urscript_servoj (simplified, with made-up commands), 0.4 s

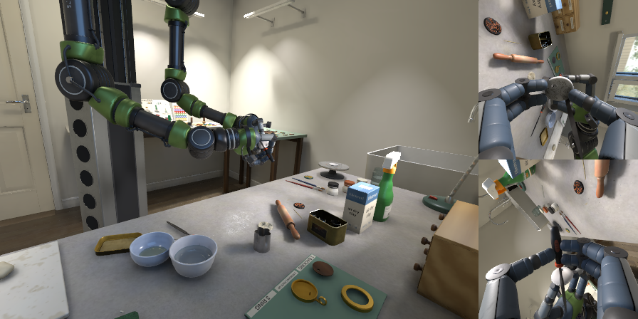R joints -13 -9 80 142 -34 65, 529 5 197, 53 72 -45, -65 1 -76, 5, tips 0 -12 128, 12 11 130, -12 10 130. L joints 5 -11 84 113 -70 54, 497 59 221, 58 -70 -42, 11 -45 89, 29, tips 0 23 128, 12 -23 131, -12 -23 130. Torso joints 775. Base. Camera 642 -701 360, -28 93 -25, 95 30 5
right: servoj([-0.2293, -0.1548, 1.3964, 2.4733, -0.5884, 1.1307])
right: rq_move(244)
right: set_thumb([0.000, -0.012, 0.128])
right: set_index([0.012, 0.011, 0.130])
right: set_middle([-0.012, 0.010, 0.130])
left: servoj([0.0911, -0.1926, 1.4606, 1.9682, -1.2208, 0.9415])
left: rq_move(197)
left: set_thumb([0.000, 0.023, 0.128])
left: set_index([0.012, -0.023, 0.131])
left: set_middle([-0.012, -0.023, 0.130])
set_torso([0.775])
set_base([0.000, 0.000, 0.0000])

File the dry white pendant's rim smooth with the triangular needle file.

right: servoj([-0.1625, -0.1050, 1.3103, 2.4246, -0.6553, 1.1659])
right: rq_move(255)
right: set_thumb([0.000, -0.003, 0.123])
right: set_index([0.012, 0.002, 0.125])
right: set_middle([-0.012, 0.003, 0.126])
left: servoj([0.0884, -0.1911, 1.4590, 1.9699, -1.2183, 0.9399])
left: rq_move(227)
left: set_thumb([0.000, 0.012, 0.123])
left: set_index([0.012, -0.013, 0.127])
left: set_middle([-0.012, -0.013, 0.126])
set_base([0.000, 0.000, -0.0001])
